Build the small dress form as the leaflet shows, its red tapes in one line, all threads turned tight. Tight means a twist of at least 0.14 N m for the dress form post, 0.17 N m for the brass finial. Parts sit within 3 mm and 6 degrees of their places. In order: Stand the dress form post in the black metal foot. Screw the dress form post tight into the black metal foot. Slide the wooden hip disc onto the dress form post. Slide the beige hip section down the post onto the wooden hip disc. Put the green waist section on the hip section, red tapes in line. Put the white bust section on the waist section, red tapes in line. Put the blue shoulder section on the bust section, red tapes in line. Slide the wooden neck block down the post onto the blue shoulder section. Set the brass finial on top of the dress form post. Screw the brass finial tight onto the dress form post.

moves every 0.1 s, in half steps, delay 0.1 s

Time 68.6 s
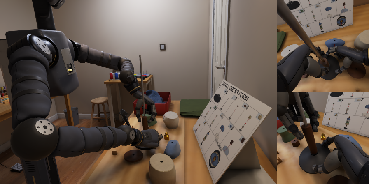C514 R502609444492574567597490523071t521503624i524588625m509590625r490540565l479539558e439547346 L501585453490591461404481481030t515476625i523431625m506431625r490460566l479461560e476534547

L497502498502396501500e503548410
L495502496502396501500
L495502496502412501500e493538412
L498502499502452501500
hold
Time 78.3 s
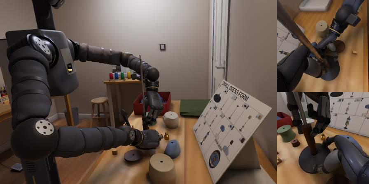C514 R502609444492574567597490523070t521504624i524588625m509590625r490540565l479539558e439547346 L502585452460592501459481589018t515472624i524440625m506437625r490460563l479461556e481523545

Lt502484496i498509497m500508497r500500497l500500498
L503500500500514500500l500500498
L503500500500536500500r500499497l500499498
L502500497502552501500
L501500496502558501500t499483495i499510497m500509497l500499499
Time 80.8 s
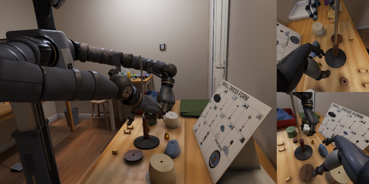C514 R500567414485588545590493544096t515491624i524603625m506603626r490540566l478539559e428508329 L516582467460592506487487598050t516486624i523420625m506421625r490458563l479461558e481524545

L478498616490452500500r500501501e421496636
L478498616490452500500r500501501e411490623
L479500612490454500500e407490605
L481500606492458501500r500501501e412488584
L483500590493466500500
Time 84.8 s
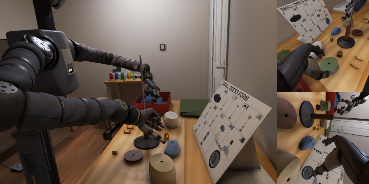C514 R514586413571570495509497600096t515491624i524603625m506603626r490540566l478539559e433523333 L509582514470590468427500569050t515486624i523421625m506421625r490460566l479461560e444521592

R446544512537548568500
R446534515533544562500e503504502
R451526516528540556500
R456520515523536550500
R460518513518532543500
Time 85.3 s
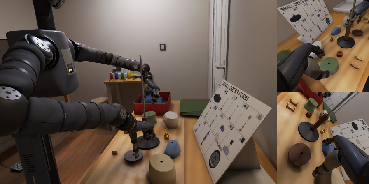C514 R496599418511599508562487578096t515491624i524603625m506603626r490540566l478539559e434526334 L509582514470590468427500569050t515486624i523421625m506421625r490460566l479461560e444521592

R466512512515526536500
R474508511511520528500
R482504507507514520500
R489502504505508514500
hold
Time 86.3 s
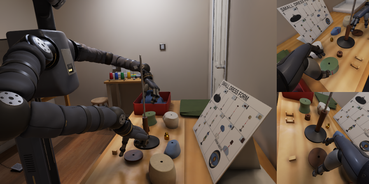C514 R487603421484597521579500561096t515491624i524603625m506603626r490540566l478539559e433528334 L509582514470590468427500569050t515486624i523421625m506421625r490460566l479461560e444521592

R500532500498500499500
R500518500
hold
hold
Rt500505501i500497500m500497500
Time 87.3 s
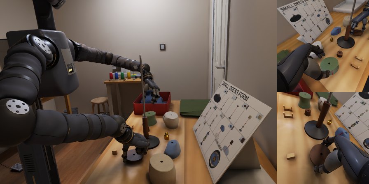C514 R487610422484597520579500561076t515501624i524594626m506591625r490540566l478539559e434532336 L509582514470590468427500569050t515486624i523421625m506421625r490460566l479461560e444521592

Rt500508500i500498500m500499500r500500499
Rt500514501i499494501m500497500r500500497l501501498
Rt500513501i499494501m500495500
Rt500511500m500493499r500500497l501501497
Ri500494500r500500497
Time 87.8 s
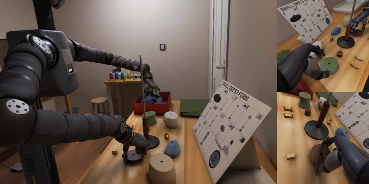C514 R487610422484597520579500561073t515504625i524593626m506592625r490540563l479540557e434532336 L509582514470590468427500569050t515486624i523421625m506421625r490460566l479461560e444521592

Rr500500497l500500498
Rt500512500r500500497l500500498
R500496500
R499472502t501512500r500501497l500501498
R500444500
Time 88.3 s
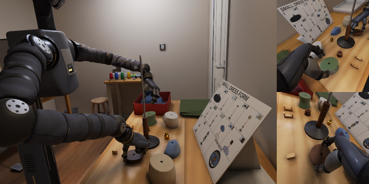C514 R487607422484597520579500561073t515504624i524592626m506591625r490541559l479540554e434531335 L509582514470590468427500569050t515486624i523421625m506421625r490460566l479461560e444521592

R504418501500504500500
R509398504500506500500t500512500i499495500m501493500r499501498l500501498
R514388508500508500500
R517386508500510500500
R520388507502510501500r500501499
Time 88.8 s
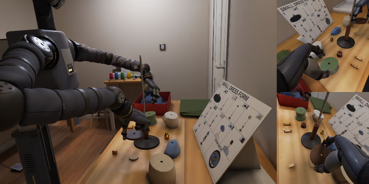C514 R490580423486597521583500556072t515504624i524591625m506591625r490542556l478542551e433521332 L509582514470590468427500569050t515486624i523421625m506421625r490460566l479461560e444521592

R521388508502510501500
R523386510500510500500
R523386510500508500500e534482511
R523388510499508502500e540482510
R523388510500510500500
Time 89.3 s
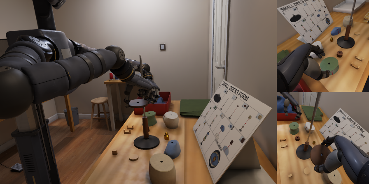C514 R496551425488597522587500549072t515504624i524591625m506591625r490542556l478542551e438517333 L509582514470590468427500569050t515486624i523421625m506421625r490460566l479461560e444521592

R524388511500510500500
R523388510500510500500
R523386510500510500500
R522388514500510500500
R516396532500510500500
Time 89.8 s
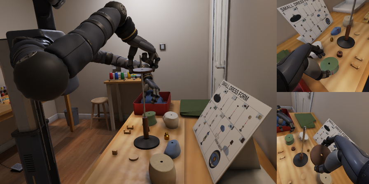C514 R503517428490597523592500539072t515504624i524591625m506591625r490542556l478542551e458509342 L509582514470590468427500569050t515486624i523421625m506421625r490460566l479461560e444521592

R511408553500510500500e579450561
R499444574500508500500e573456567
R490480587500508500500e563470567
R486502579500506500500 L500500500
R486510559500504500500
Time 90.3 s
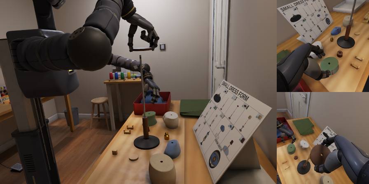C514 R503504446492597524595500532072t515504624i524591625m506591625r490543556l478542551e474501356 L509582515470590468427500569050t515486624i523421625m506421625r490460566l479461560e444521592

R492508531
hold
hold
hold
hold
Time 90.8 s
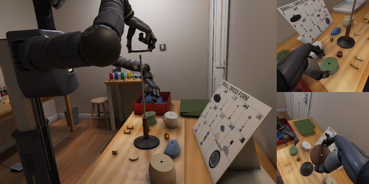C514 R501505451492597524595500531072t515504624i524591625m506591625r490543556l478542551e479500362 L509582514470590468427500569050t515486624i523421625m506421625r490460566l479461560e444521592

R499504502
R499508502
R498512499t501512500r500501500
R498512499
R498510499
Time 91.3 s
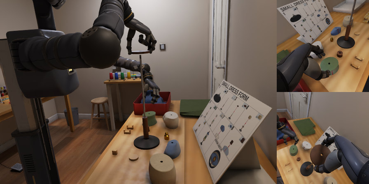C514 R501507451492597524595500531072t515504624i524591625m506591625r490543556l478542551e478501362 L509582514470590468427500569050t515486624i523421625m506421625r490460566l479461560e444521592

R499510502
R499512502
R500512500
R500508497
R498504499
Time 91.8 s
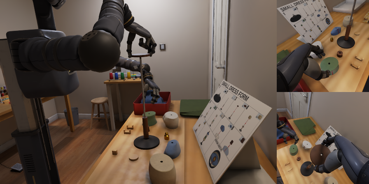C514 R501510452492597524595500531072t515504624i524591625m506591625r490543556l478542551e478502361 L509582514470590468427500569050t515486624i523421625m506421625r490460566l479461560e444521592

hold
R500500500
hold
R500510500
R500534500
R500558500
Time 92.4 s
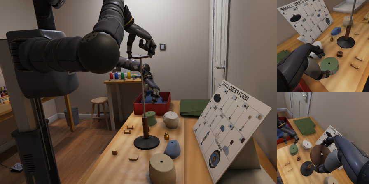C514 R501512452492597524595500531072t516504624i524591625m506591625r490543556l478542551e478503361 L509582514470590468427500569050t515486624i523421625m506421625r490460566l479461560e444521592

R501578498
R501592498
R498596499
R498596499
R500596500e475544486
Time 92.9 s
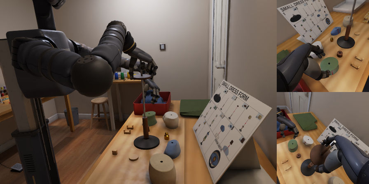C514 R501536452492597524595500531072t516504625i524591625m506591625r490543556l478542551e473516357 L509582514470590468427500569050t515486624i523421625m506421625r490460566l479461560e444521592

R500596500e474544485
R501596498e474544491
R500596497e474544495
R498592499e475540496
R500584500
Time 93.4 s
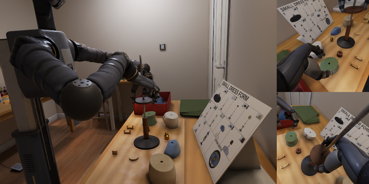C514 R501563451492597524595500531072t516504625i524591625m506591625r490543556l478542551e466528354 L509582514470590468427500569050t515486624i523421625m506421625r490460566l479461560e444521592

R501570498t499512500
R501554498
R498540499
R500526500
R501512498
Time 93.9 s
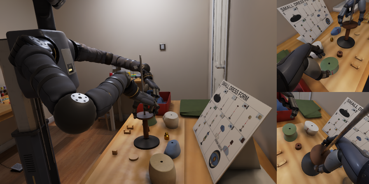C514 R501579451492597524595500531072t516504625i524592625m506591625r490543556l478542551e461536353 L509582514470590468427500569050t515486624i523421625m506421625r490460566l479461560e444521592

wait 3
Rt499507500i500497500m500496499
Rt500501500i500499500m500499500
Rt500499500i500501500m500501500
R500500500t500498500i500503500m500503500
Rt500497500i500504500m500504500
Rt500493500i499506500m500506500r500499501l500499501
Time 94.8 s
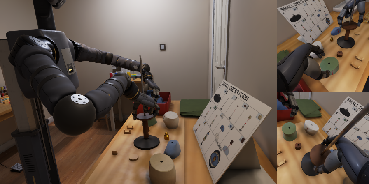C514 R501580451492597524595500531077t516502624i525594625m507593625r490543556l478542551e461537354 L509582514470590468427500569050t515486624i523421625m506421625r490460566l479461560e444521592

Rt499486499i499509500m500513501r500500503l500500503
Rr500498506l500499504
Ri500505499r500499503
Rm500501499r500497504l501497504
Rr500498504l501498503
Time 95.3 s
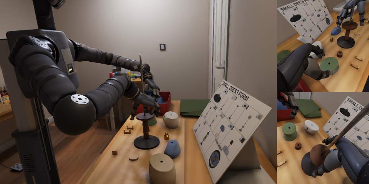C514 R501580451492597524595500531096t515488623i524604625m507606626r490541561l478541555e461537354 L509582514470590468427500569050t515486624i523421625m506421625r490460566l479461560e444521592

Ri500502499l501499503
Rr500500502
Rr500501501l500500502
Rr500501501l500500501
hold
Rr500500501
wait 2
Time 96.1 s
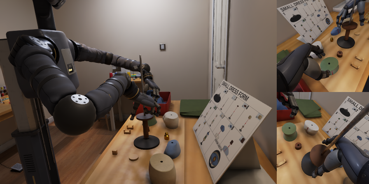C514 R501580451492597524595500531096t515487623i524602626m507606625r490540566l479539560e461537354 L509582514470590468427500569050t515486624i523421625m506421625r490460566l479461560e444521592

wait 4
R500498500
R504494488
R512482461500502500500
R520478430504502501500
R525488404508500503500e438442429
R523504390510498503500e425438429
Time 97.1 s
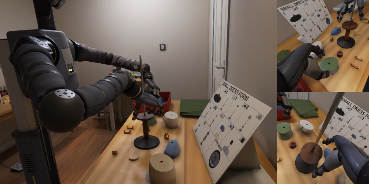C514 R505576438491596527595500530096t515487623i524602626m507606625r490540566l479539560e452528343 L509582514470590468427500569050t515486624i523421625m506421625r490460566l479461560e444521592

R521518386510498503500
R519528387512500504500
R518534389512506504500
R517536390510512503500
R514534398509514502500
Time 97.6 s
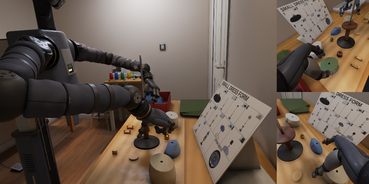C514 R510583410489593536596500528096t515487623i524602626m507606625r490540566l479539560e437518333 L509582514470590468427500569050t515486624i523421625m506421625r490460566l479461560e444521592

R513530410509512502500
R509524427506508502500
R505518449503504502500
R504508475502502501500
hold
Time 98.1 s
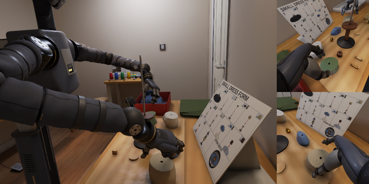C514 R513589390491590543598500520096t515487623i524602626m507606625r490540566l479539560e429514330 L509582514470590468427500569050t515486624i523421625m506421625r490460566l479461560e444521592

hold
hold
hold
R499500502
R498500503
hold
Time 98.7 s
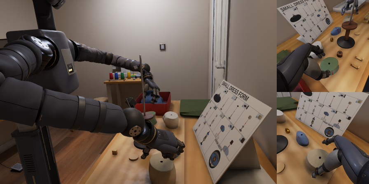C514 R513589390491590543598500520096t515487623i524602626m507606625r490540566l479539560e429514330 L509582514470590468427500569050t515486624i523421625m506421625r490460566l479461560e444521592

hold
R500500500
hold
Ri499504498m499500500r500499509l501499503
Ri498504498m498500500r498507535l501499520
Rr496537552l498518543
Rm498500500r495562542l493554542
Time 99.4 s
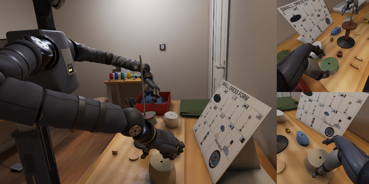C514 R512589390491590543598500520096t515487623i522601626m506606625r491538580l480537566e429514330 L509582514470590468427500569050t515486624i523421625m506421625r490460566l479461560e444521592

Rr499552519l491562520
Rr502529502l495542499
Rr502513498l499519493
R500502500
R499518502
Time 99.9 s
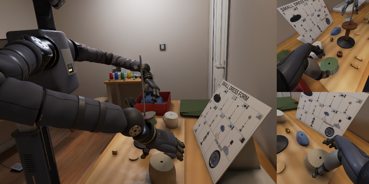C514 R512589390491590543598500520096t515488623i522601626m504606625r488604622l471602603e429514330 L509582514470590468427500569050t515486624i523421625m506421625r490460566l479461560e444521592

R500540503
R500552503l500501500
R500554500
R498548499
R500536500
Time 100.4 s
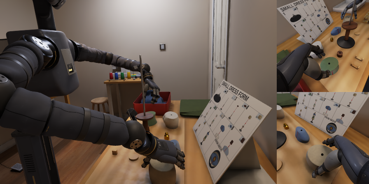C514 R512601390491590543598500520096t515487623i522601626m504606625r488606621l472605602e432520332 L509582514470590468427500569050t515486624i523421625m506421625r490460566l479461560e444521592

R500520500i500505498
R499508502500498500500i499505498
R498502499i499505498
Ri500505498
Rt500503501i500503499m500497500r500497500l500498501
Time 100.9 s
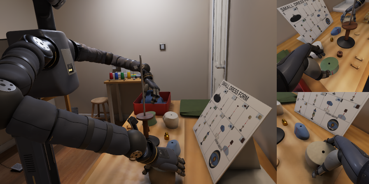C514 R512605391491590543598500521096t515487623i521603625m504606625r488606621l472605602e433522332 L509582514470590468427500569050t515486624i523421625m506421625r490460566l479461560e444521592

Rt500511502i500501500m500488501r500488500l501492504
Rt500511501m500487500r500487500l501492504
Rt500504501i500498501m500501500r500496500l500497502
Rt500507502i500494502m500502500
Rt500516503i500490503m500499501
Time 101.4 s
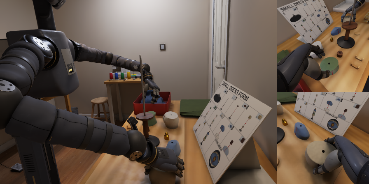C514 R512605390491590543598500521091t515495625i521604625m504599625r488596621l472598606e433521332 L509582514470590468427500569050t515486624i523421625m506421625r490460566l479461560e444521592

Rt500522503i500489503m500496501
R500500500
Rt500520502i500488503m500496500r500499500l500499500
hold
Ri499488503
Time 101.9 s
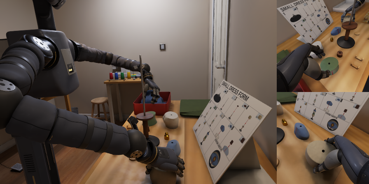C514 R513605390491590543598500521087t515498626i521602625m504599626r488597621l472597606e433521332 L509582514470590468427500569050t515486624i523421625m506421625r490460566l479461560e444521592

R499500502
R499480502
R498454503
R499424512500502497500
R496404522500504500500
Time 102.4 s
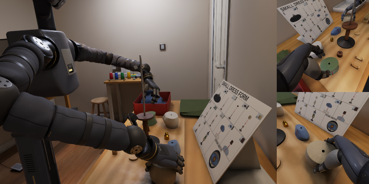C514 R512598391491590543598500520087t515498626i521602625m503599626r488597621l472597606e431517331 L509582514470590468427500569050t515486624i523421625m506421625r490460566l479461560e444521592

R493394532500504500500
R492392537500504500500t502519501m501495500
R493394540502504501500
R492396541502504501500
R492396541500504500500
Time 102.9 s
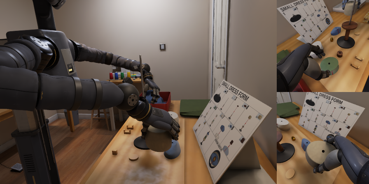C514 R511569400493590543599500516086t515498625i521601626m504598626r488597621l472597606e427509329 L509582514470590468427500569050t515486624i523421625m506421625r490460566l479461560e444521592

R492394541500504500500
R492394541500504500500e517484500
R492396541502504501500e525490506
R492396541502504501500e534496508
R491396543500504500500
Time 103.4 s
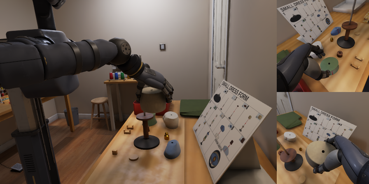C514 R508540412495590543599500512086t515498625i521601626m504598626r488596621l472597606e432506330 L509582514470590468427500569050t515486624i523421625m506421625r490460566l479461560e444521592

R492394541500504500500
R492396541
R492396544500504500500
R491398548
R488410563500504500500
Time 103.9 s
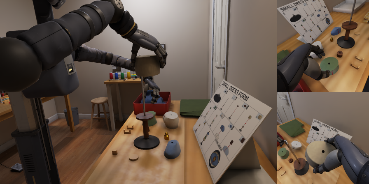C514 R506514422496590543600500508086t515498625i521601626m504598626r488596621l472597606e446504335 L509582514470590468427500569050t515486624i523421625m506421625r490460566l479461560e444521592

R484426578500504500500e586456559
R483452587500504500500
R483478590500504500500
R486496579t503519502i499490502m500496500
R488502563
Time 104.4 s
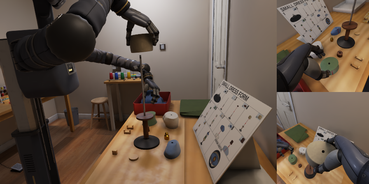C514 R502497446498590543600500504086t515498625i521601626m504598626r488596621l472597606e472493354 L509582514470590468427500569050t515486624i523421625m506421625r490460566l479461560e444521592

R491504536
R496500512
R498498499502502501500
hold
hold
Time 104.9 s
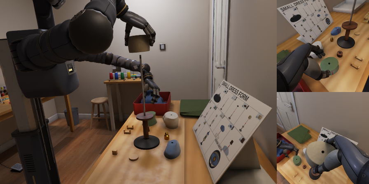C514 R501498452498590543600501503087t516497625i520600626m504597626r488596621l472597606e475492358 L509582514470590468427500569050t515486624i523421625m506421625r490460566l479461560e444521592

Rt500521502i500492502m500498500
R500504500
R501508498
R504508498502498501500
R504508498
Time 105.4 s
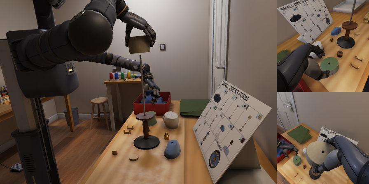C514 R501499452498590544600501503086t516498626i521600626m504598626r488596621l472597606e475493358 L509582514470590468427500569050t515486624i523421625m506421625r490460566l479461560e444521592

R501510498
R500512500
R500510500
R500498500
hold
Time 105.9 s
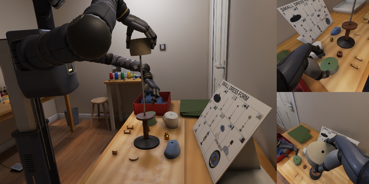C514 R501501452498590544600501504085t516499626i521600626m504598626r488596621l472597606e474494357 L509582514470590468427500569050t515486624i523421625m506421625r490460566l479461560e444521592

hold
Rm500495501
hold
hold
R500494500
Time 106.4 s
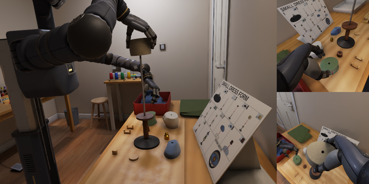C514 R501501452497590544600501504085t516499626i521600626m504598626r488596621l472597606e474494357 L509582514470590468427500569050t515486624i523421625m506421625r490460566l479461560e444521592

R500488500
R500488500
hold
R497498500
Rt500517501
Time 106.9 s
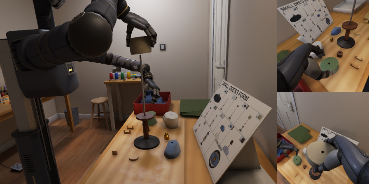C514 R502499452497590544600501504085t516500626i521600626m503598626r488597621l472597606e475493358 L509582514470590468427500569050t515486624i523421625m506421625r490460566l479461560e444521592

hold
hold
hold
R500500497
hold
